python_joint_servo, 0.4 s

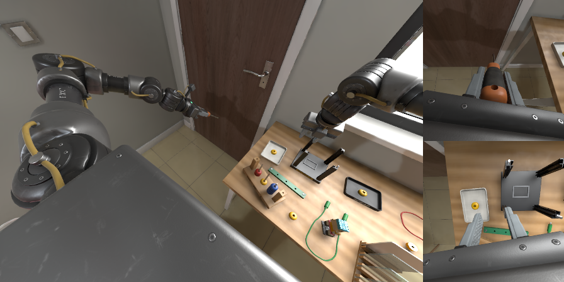R joints 102 4 -108 72 -71 3 -27, 649 -61 198, 26 3 -97, 10 -100 0, 42. L joints 98 77 -122 116 -19 -19 -85, 553 414 159, 70 -25 -67, -34 -94 0, 32. Torso joints 717. Base. Camera 112 44 646, 50 36 -79, 59 -81 0
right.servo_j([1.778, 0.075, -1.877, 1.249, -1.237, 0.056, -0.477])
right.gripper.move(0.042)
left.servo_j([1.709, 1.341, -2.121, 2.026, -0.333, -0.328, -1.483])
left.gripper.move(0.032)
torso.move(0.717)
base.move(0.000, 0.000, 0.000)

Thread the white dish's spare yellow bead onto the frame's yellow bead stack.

right.servo_j([1.713, -0.121, -1.912, 1.064, -1.191, 0.063, -0.475])
left.servo_j([1.710, 1.339, -2.120, 2.028, -0.336, -0.330, -1.481])
left.gripper.move(0.000)
